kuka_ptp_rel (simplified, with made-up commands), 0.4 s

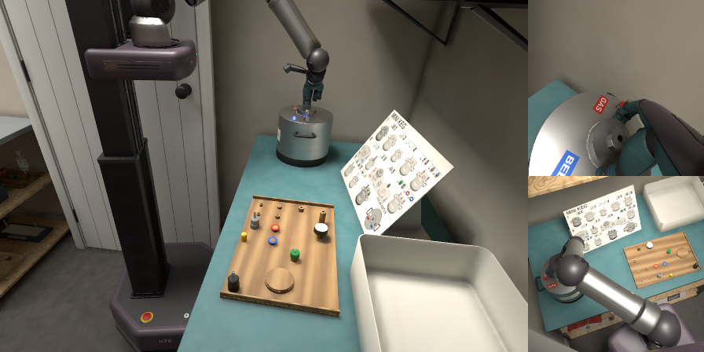R joints -30 71 -30 82 -87 -57 50, 567 203 991, 0 0 -100, 20 98 0, 76, tips 16 0 124, 24 91 125, 7 91 125, -10 41 57, -22 41 51. Torso joints 936. Base. Camera 285 -992 1394, 9 85 -51, 100 -8 4

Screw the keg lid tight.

PTP_REL {A1 2.19, A2 7.47, A3 -2.09, A4 -19.73, A5 -18.38, A6 -19.22, A7 -12.06}
GRIP(84.3)
SET_thumb({thumb_x -1.0, thumb_y -2.0, thumb_z -0.1})
SET_index({index_x -0.9, index_y 2.7, index_z 0.1})
SET_middle({middle_x 0.1, middle_y 2.3, middle_z 0.0})
SET_ring({ring_x 0.2, ring_y -0.9, ring_z 6.1})
SET_little({little_x 0.0, little_y -2.0, little_z 5.7})
